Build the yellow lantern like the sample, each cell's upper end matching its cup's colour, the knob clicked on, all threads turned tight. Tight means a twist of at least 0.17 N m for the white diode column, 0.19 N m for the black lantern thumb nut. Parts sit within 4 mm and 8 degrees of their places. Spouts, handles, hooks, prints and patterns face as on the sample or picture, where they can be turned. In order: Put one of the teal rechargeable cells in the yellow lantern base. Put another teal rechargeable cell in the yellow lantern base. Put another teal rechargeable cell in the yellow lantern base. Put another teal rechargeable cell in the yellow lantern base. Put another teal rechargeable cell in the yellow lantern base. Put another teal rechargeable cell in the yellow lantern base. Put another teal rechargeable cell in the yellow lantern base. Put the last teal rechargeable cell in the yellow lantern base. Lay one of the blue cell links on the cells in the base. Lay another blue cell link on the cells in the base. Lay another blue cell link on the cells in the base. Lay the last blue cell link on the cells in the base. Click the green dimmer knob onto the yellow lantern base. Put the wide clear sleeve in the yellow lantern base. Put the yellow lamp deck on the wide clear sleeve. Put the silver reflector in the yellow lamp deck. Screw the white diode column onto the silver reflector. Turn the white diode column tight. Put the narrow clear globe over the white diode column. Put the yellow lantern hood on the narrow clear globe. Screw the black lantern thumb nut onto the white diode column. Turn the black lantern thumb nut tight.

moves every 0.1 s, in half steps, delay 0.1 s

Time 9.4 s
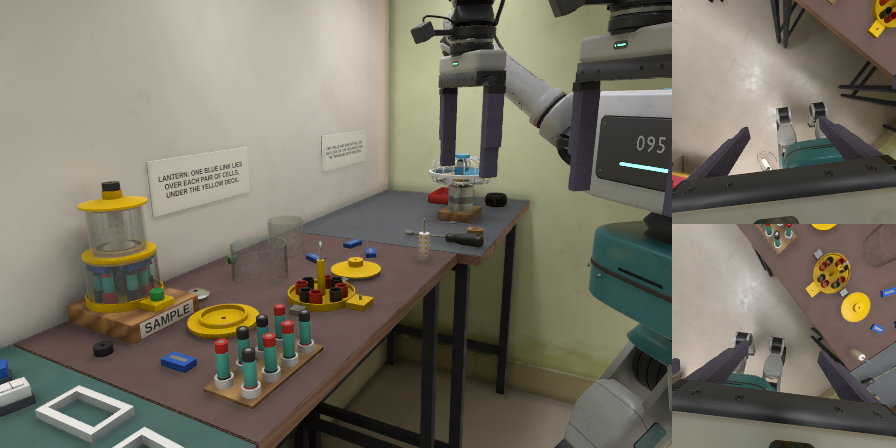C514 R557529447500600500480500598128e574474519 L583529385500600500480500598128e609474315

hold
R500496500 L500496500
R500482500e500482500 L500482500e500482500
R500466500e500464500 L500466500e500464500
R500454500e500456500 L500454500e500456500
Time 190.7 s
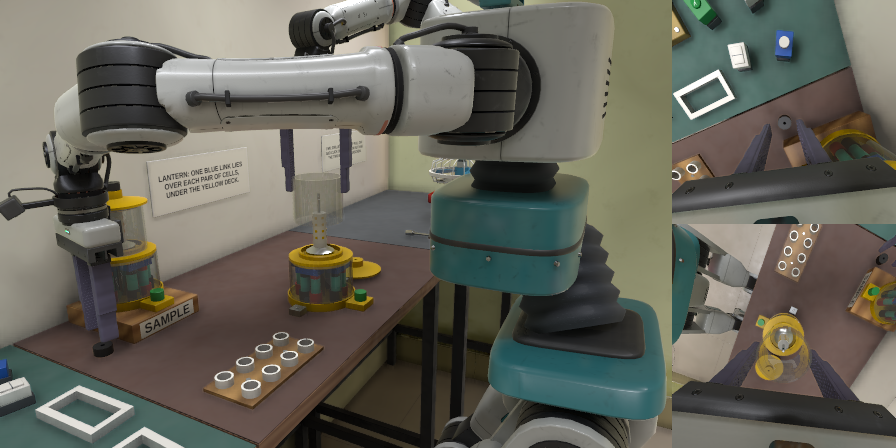C514 R497543469500600500403500526090e548453521 L416583422500600500430500571047e460499364

R500556500
R500534500
R500524500
R500520500
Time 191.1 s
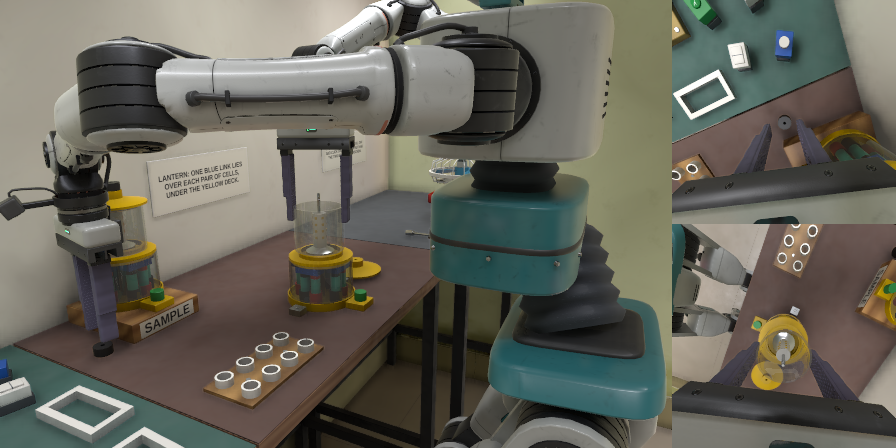C514 R497554469500600500403500526090e544458521 L416583422500600500430500571047e460499364

R498512501
hold
hold
R498502501500500500517
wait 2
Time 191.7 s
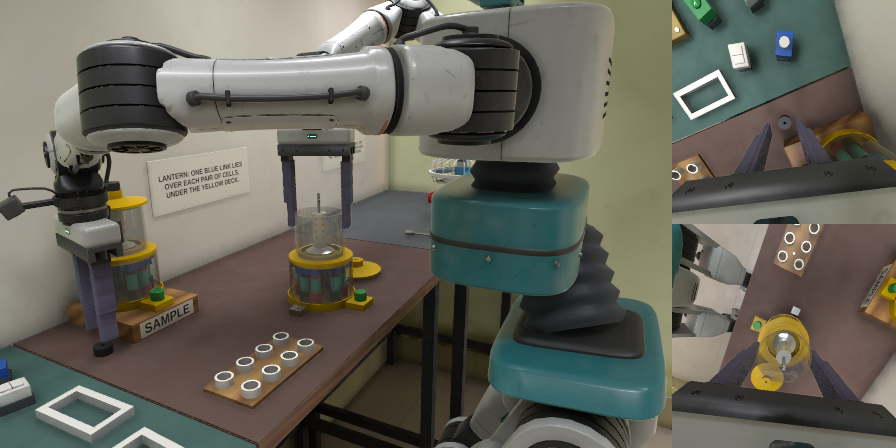C514 R497556469500600499403500526090e543459521 L416583422500600500430500571047e460499364

hold
hold
hold
R502484499
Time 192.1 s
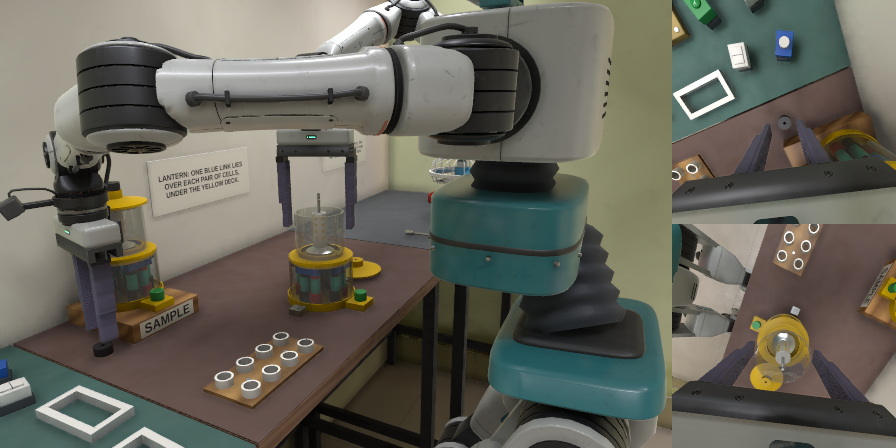C514 R497557469500600500403500526107e543460521 L415583422500600500430500571047e460499364

R500460500
R502444503501502502500
R505442509
R516456528500506500500
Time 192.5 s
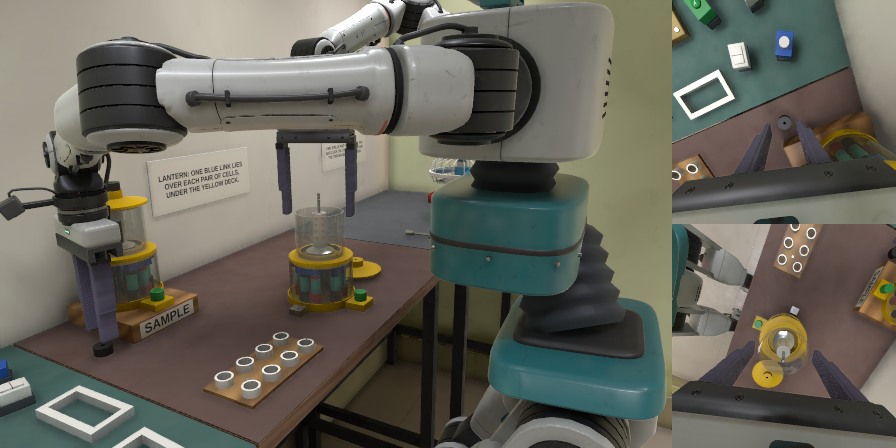C514 R497549469499600500404500526107e546456521 L415583422500600500430500571047e460499364

R529478555499510498500
R539502575499512498460
R540520581500512500460
R541534578502512499460e553508548
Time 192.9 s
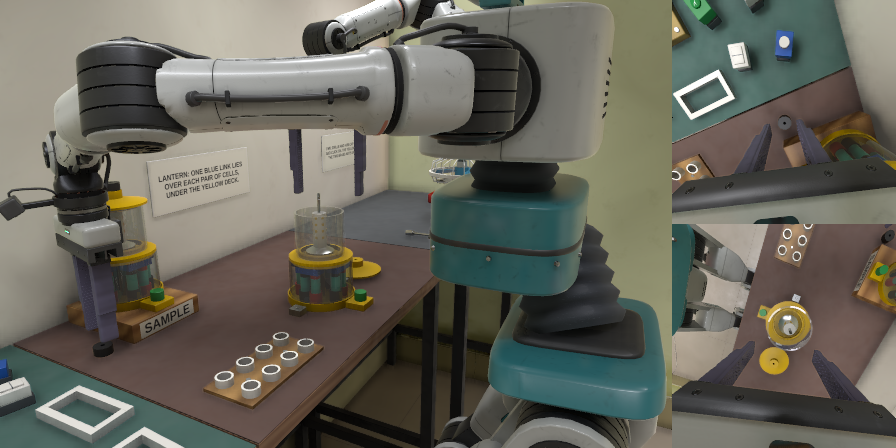C514 R503544480500600499405500533107e556454530 L416583422500600500430500571047e460499364

R540546574502512499500e547514542
R534558566502514499460e536524539
R529572557502514499473e522530534
R522582543500512500500e508532526
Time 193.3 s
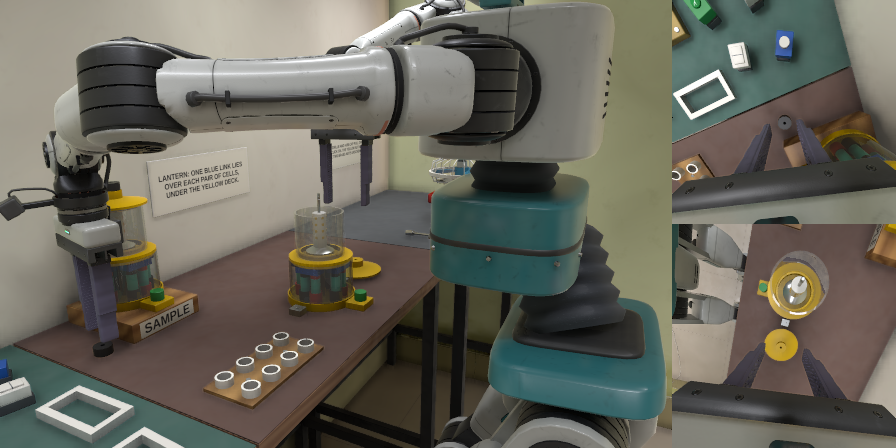C514 R511554496499600500409500542067e566458540 L416583422500600500430500571047e460499364

R515590526500512500500e487534514
R508586514502510499500
R501574506
R499550503e483530507
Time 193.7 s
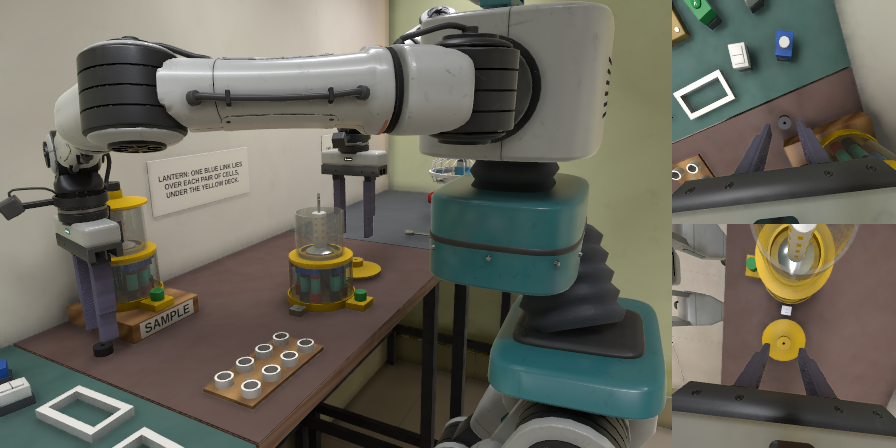C514 R515573503500600500413500550052e564466544 L416583422500600500430500571047e460499364

R500520500e495520507
hold
hold
hold
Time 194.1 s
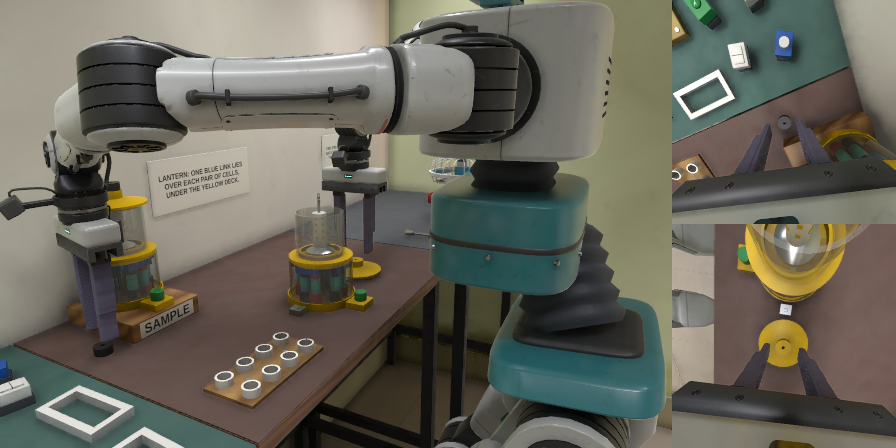C514 R515579503500600500413500550052e562470545 L416583422500600500430500571047e460499364

hold
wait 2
R502516499e500518507
R502530499e496538514
R500534500e498546517
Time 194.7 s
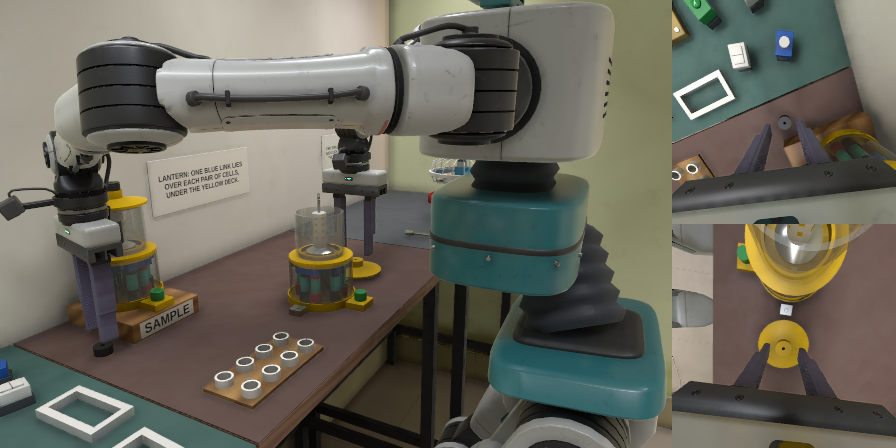C514 R515581503500600500413500550052e562472545 L416583422500600500430500571047e460499364

R500530500e498542513
R500520500e501526509
R499508498e499510503
hold
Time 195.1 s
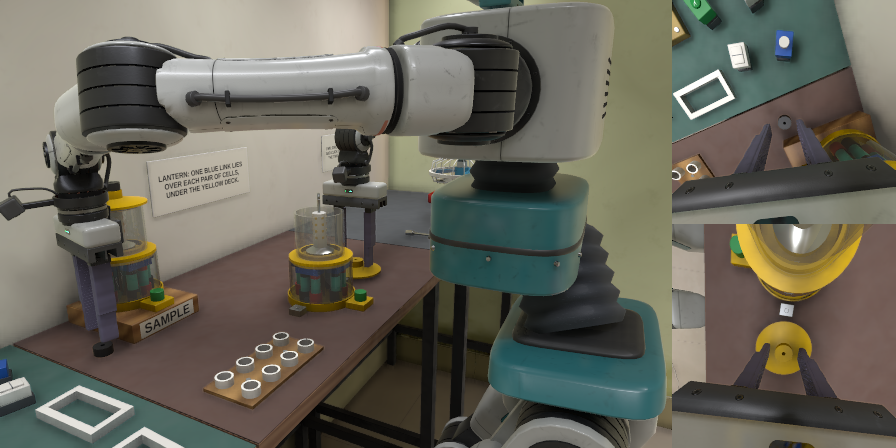C514 R515587503500600500413500550052e561480548 L416583422500600500430500571047e460499364

hold
R500500500500500500475
hold
hold
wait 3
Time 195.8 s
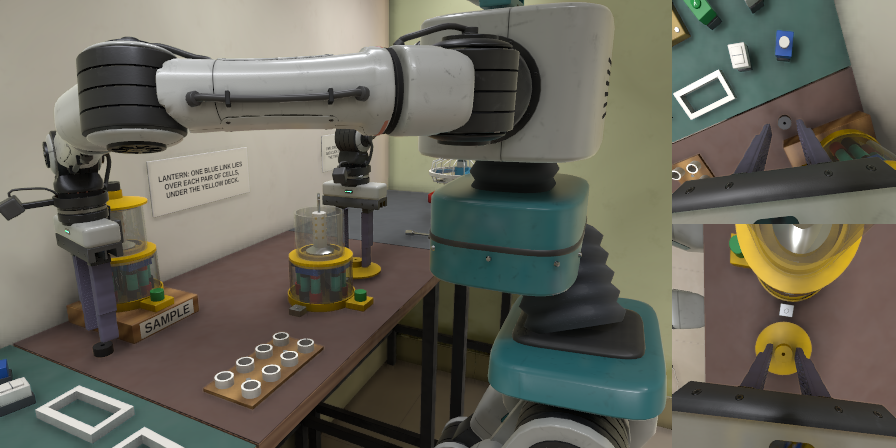C514 R515587503500600500413500550031e561480548 L416583422500600500430500571047e460499364

hold
R500500500500500500495
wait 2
R500472500500498500500
R500440500500496500500
R498416497500494500500
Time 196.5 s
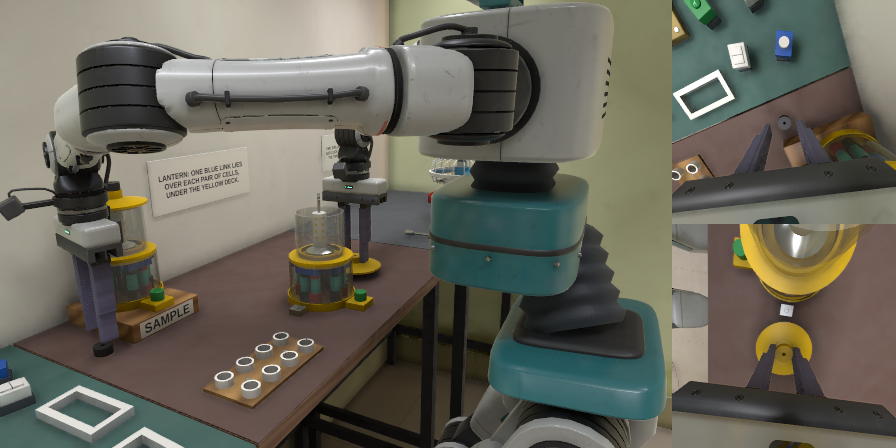C514 R515582503500600500413500549030e562479548 L415583422500600500430500571047e460499364

R497404495500492500500
R496400489499490498500e523452491
R493400483499490498500e514452485
R488402479500490500500
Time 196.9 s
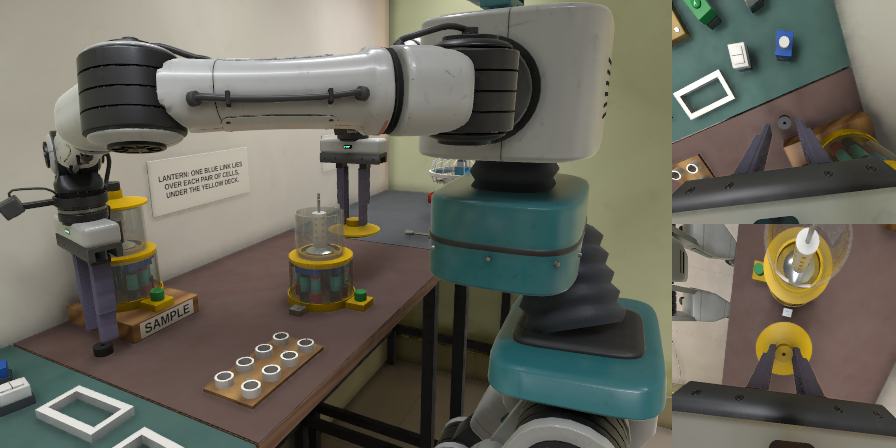C514 R514561501500600500410500543030e568470547 L416583422500600500430500571047e460499364

R486404471500490500500
R481408463500492500500
R476414454500492500500
R469426442500490500500
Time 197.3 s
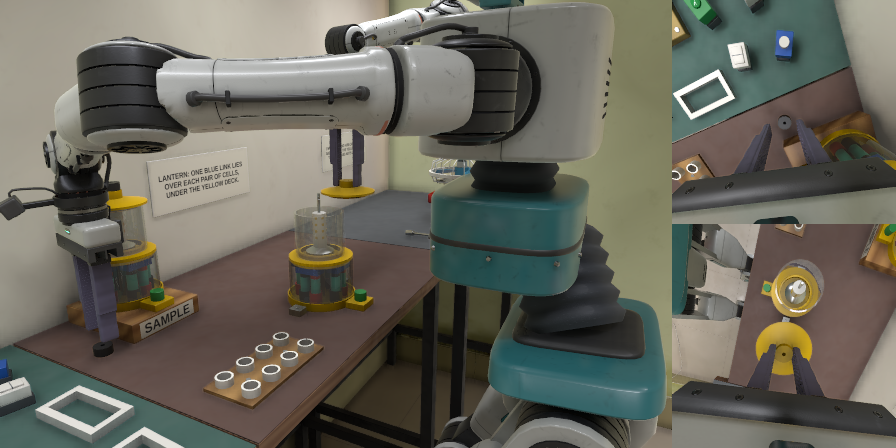C514 R510540494499600500407499537030e568461543 L416583422500600500430500571047e460499364

R463440431499490498500
R457462421500490500500
R455484418500490500500
R464510430500492500500
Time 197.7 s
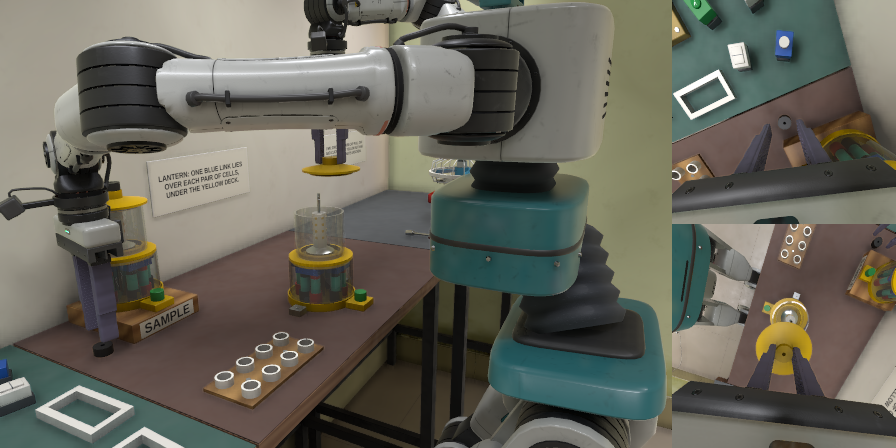C514 R502529478500600500404500530030e558454531 L416583422500600500430500571047e460499364

R474528450498494501500
R486522476
R496508493
hold
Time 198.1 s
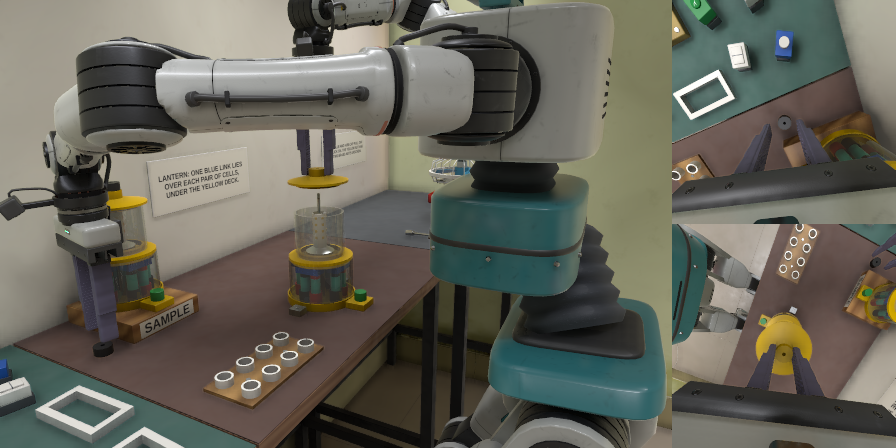C514 R497533469500600500403500526030e548455523 L415583422500600500430500571047e460499364

hold
R498514501
R500528500
R500530500
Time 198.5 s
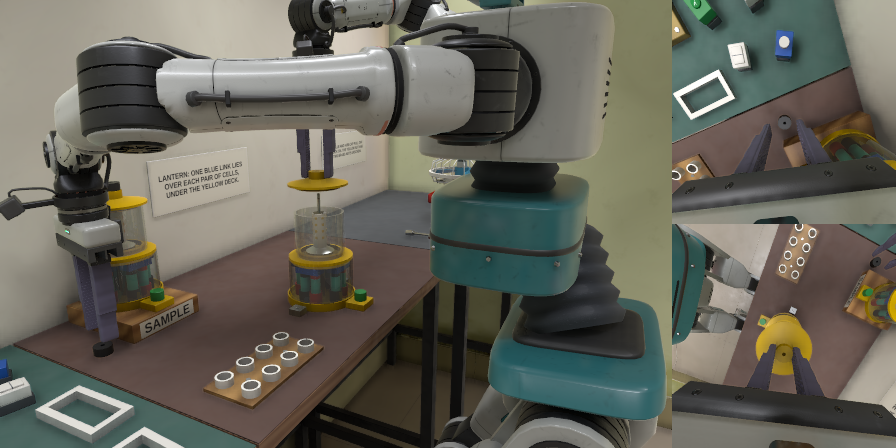C514 R497535469500600500404500526030e548456523 L416583422500600500430500571047e460499364

R500524500
R500522500
R500522500
R500522500
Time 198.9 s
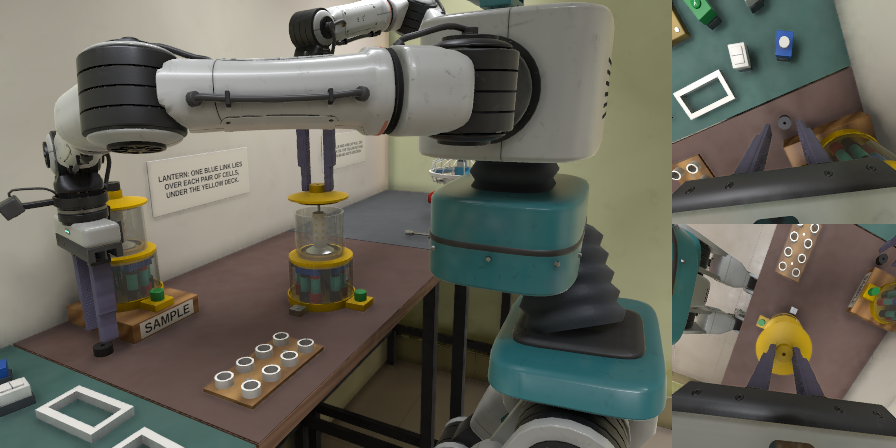C514 R497540469500600500403500526030e547458524 L416583422500600500430500571047e460499364

R500522500
R500520500
R500518500
R500512500
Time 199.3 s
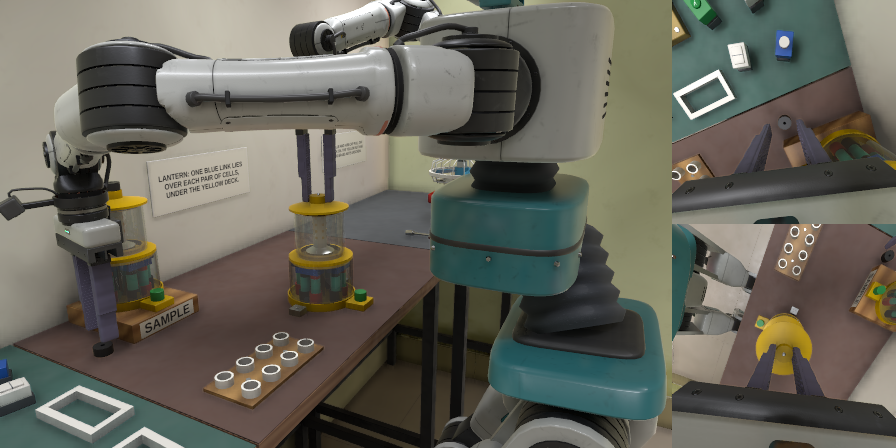C514 R497545469500600500403500526030e545460524 L416583422500600500430500571047e460499364

hold
hold
R500500500500500500500 L498514501
L496528500
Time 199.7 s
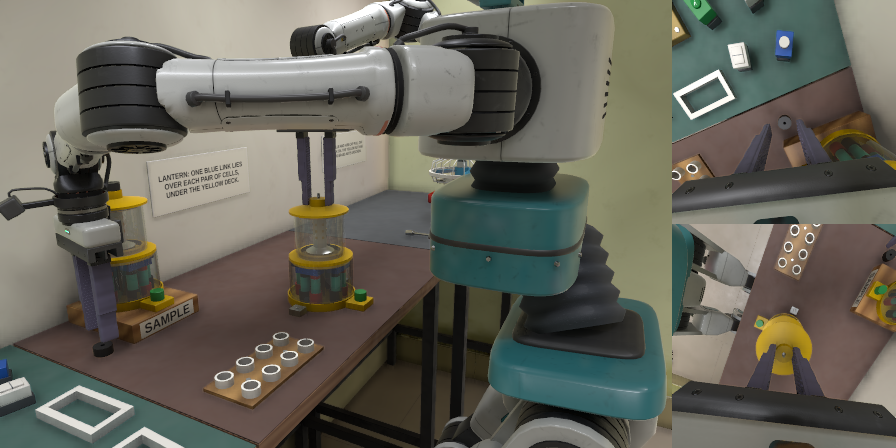C514 R497546469500600500403500526030e545460524 L415583422500600500430500571047e460499364

L497534499
L500532500
L500520500
L500508500
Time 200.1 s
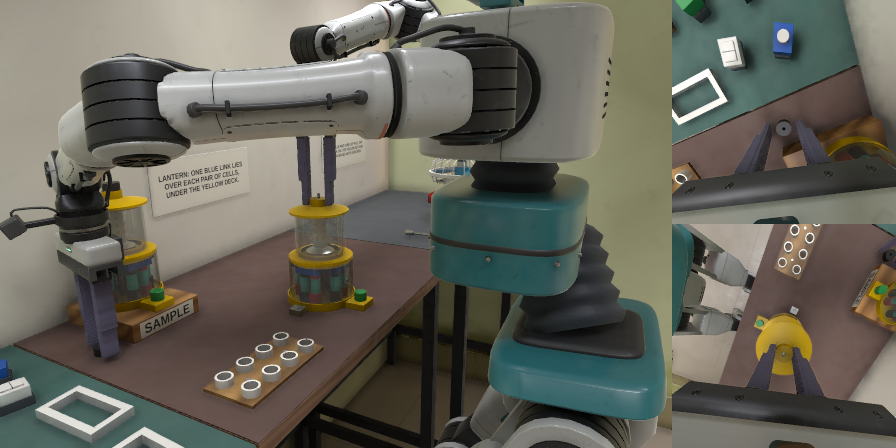C514 R497546469500600500403500526030e545460524 L415590422500600500430500571047e460502366

L500502500
R500500500500500500518 L500500500500500500478
L500500500
hold
hold
